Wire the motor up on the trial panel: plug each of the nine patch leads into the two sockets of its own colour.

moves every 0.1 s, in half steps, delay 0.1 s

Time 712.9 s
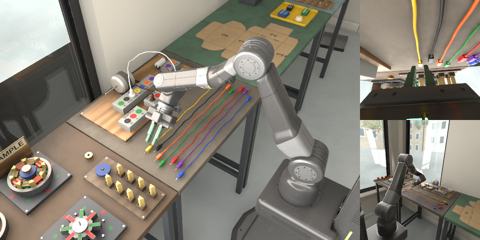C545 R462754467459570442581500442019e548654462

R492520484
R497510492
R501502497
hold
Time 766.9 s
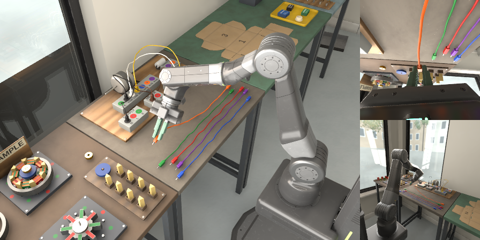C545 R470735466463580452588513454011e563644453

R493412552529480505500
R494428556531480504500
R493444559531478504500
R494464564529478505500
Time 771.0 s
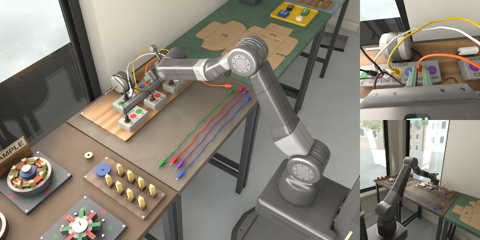C545 R454742555442570542559500581011e547659473

hold
hold
R502516499
R502526499
R502530499
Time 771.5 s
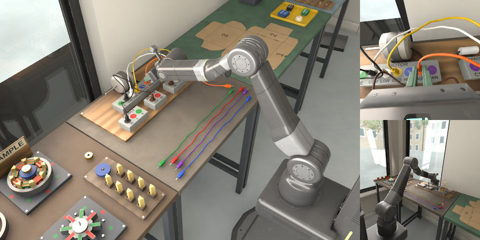C545 R454743555442570542559500581011e546659474

R502536499
hold
hold
R503514501
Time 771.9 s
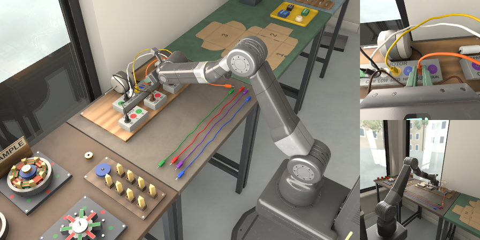C545 R454745555441568543559500581011e546659474

R503504501
R503500501
R502496499498500497500
hold
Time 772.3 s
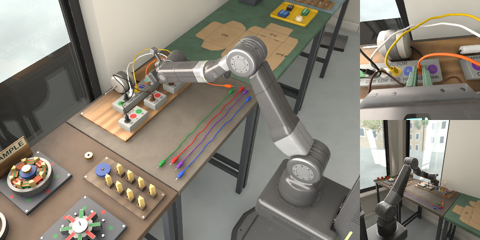C545 R454745555442570542559500581011e546659474

hold
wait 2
R503500501
R503502501500500500510
R503504501500500500508
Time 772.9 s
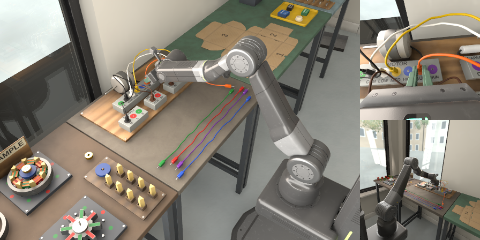C545 R454745556443571542559500581011e546659474

hold
hold
hold
hold
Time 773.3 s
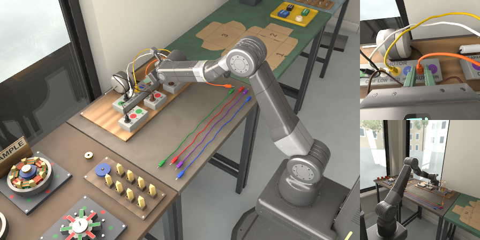C545 R454745556443571541559500581019e546660474

hold
hold
R512484490
R526466481
R536442472499500498500
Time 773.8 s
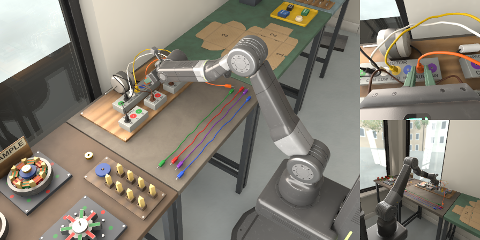C545 R457742554443571542559500581019e549657472

R541428468497498495500
R544414469495496489500
R548406471495496484500
R557410477491494479500
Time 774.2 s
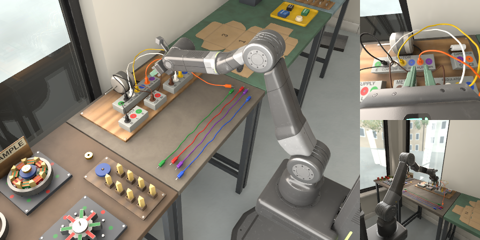C545 R466725547447576538557498582019e560648465

R568424484487492473500
R578456499487492468500
R583484511485492467500
R584502519484490465500
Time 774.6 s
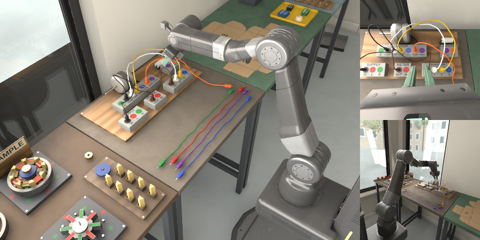C545 R481714547463589528551495586019e566645464

R586510523483490463500
R586512523483490463500
R586512523484490465500
R586514523486490464500
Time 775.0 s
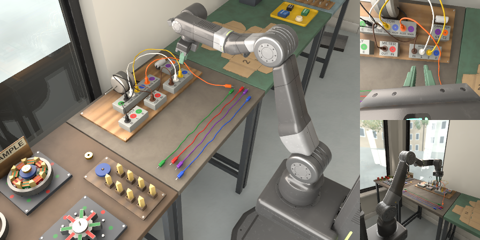C545 R499716551485598515543493590019e565648471

R585514521486490464500
R583512522484492465500
R585512524484492465500
R582516521486490464500
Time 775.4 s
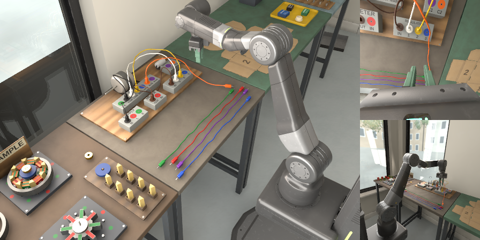C545 R517719556510599504535493594019e563652478

R579520518486490464500
R567534516484490465500
R556554514484490465500
R539572508485490467500
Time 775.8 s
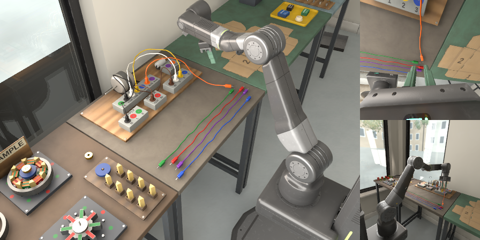C545 R532727560536593494526496597019e559658486

R527584504487492468500
R513584501490494473500
R504574500493494478500
R501554497496496486500
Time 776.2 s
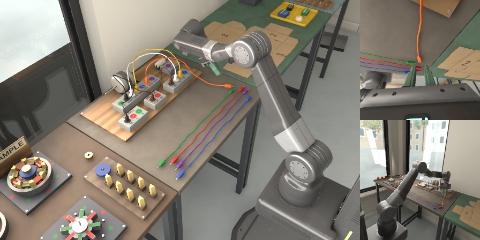C545 R535744561554583489520499598019e551667494

R501536497497498492500
R501516497498498497500
hold
hold
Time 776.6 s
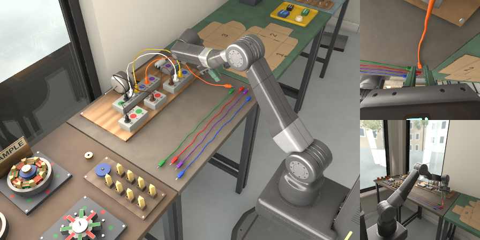C545 R535749561558581489519501598019e549670495

hold
R516506495499498491500
R531514492498496482500
R538522489499496479500
R538524489498496482500
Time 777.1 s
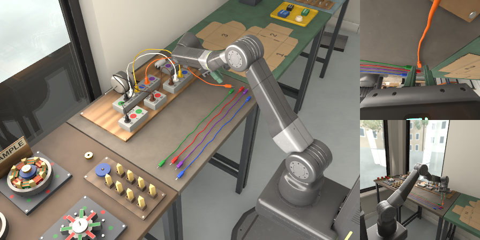C545 R540752560566575489517500599019e548671496

R532526491499498487500
R524526494
R514516496
hold
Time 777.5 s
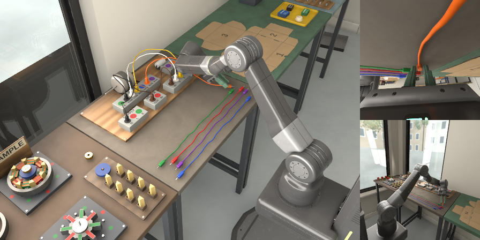C545 R546757559570570489516500599019e548672497

hold
R502498499501500502481
R502498499
R501498497500500500500
hold
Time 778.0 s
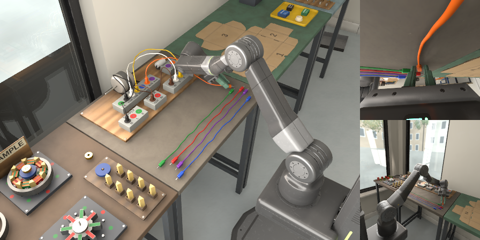C545 R546757559570571489516499599017e548672497

hold
hold
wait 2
R497480502500502504500
R489458505504502509500
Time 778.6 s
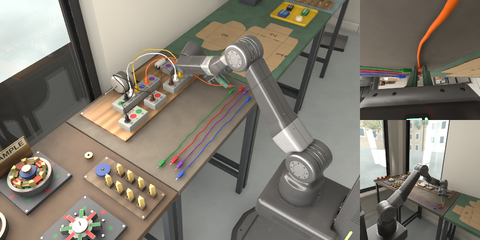C545 R545757559570571489516500599011e548672497

R484434508507504515500
R480418510506504517500
R475404514509506521500
R471398514511506524500
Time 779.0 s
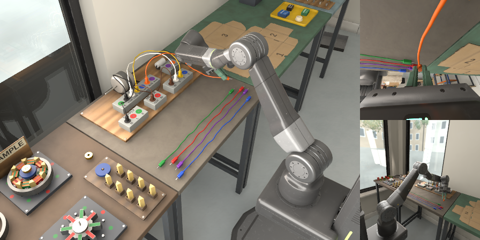C545 R542742561561579490519497598011e553665493

R466400517513506527500
R461406521512508530500
R456424524513510532500
R453446523515508533500
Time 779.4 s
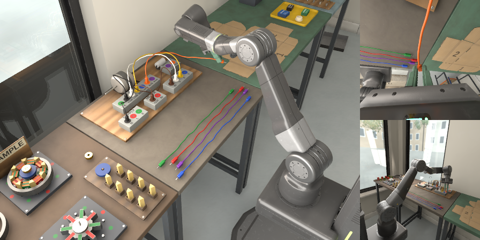C545 R534722565543590495525493596011e557661490

R451464524516508535500
R449474524514510536500
R449480524514508536500
R449482524516508535500
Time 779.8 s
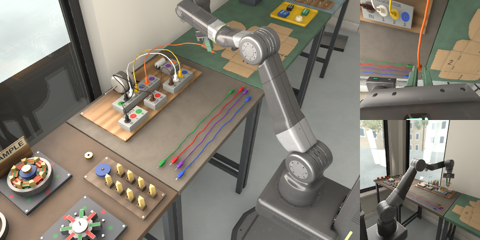C545 R523715571518598503534491594011e559660489

R451482524516510535500
R451482524516510535500
R450482523516508535500
R450482523516508535500
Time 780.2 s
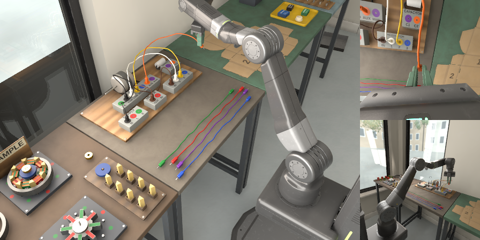C545 R512711577493599514543490590011e562657488

R450484523514508536500
R452486522514508536500
R452486522516508535500
R452490522516510535500
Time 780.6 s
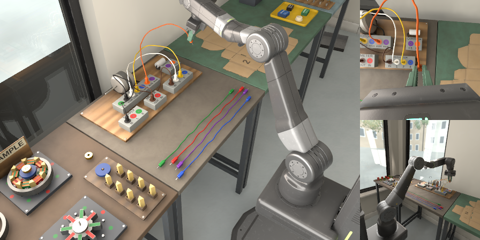C545 R501708582469592525550493586011e564655485

R452512522516510535500
R455536522515508533500
R464562518512506526500
R475582514509504518500
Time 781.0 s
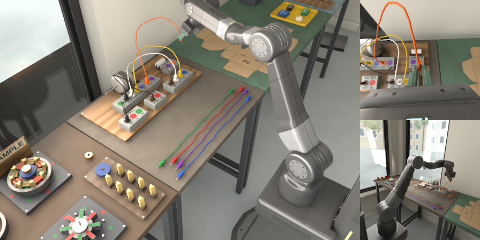C545 R491713587450579537557498582011e565655485

R482590509506502513500
R485588510504502509500
R483576514503502508500
R479562516504502507500
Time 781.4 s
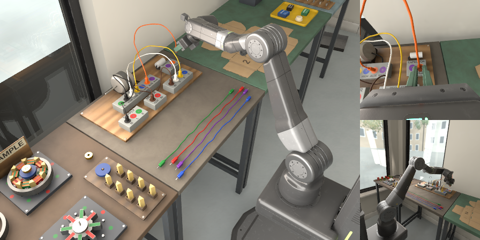C545 R487732590444572541559500581011e561659490

R478540514
R480522510
R489506505
R497500502
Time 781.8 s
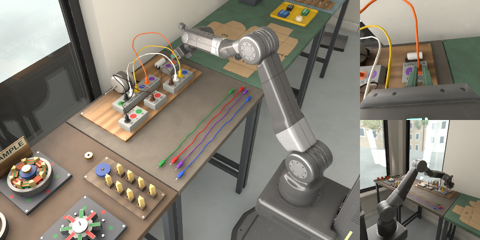C545 R482740593443571542560500580011e557663493

hold
hold
hold
hold
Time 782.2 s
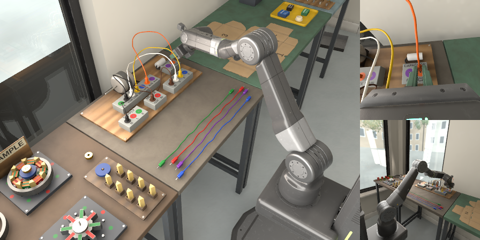C545 R482740594443570542560500580011e557663493

R502500496
R502504496498498501500
R501512497
R501518497500500500500
